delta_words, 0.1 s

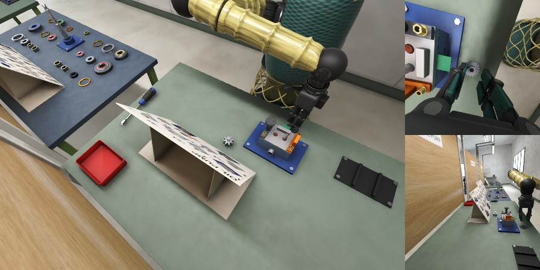R 308 597 428, 0 100 0, 66 0 75, 32. Base. Camera 674, -7 85 52, 100 8 0

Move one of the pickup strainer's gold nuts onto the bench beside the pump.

R left 17 up 51 near 9 cw 11 B500500500
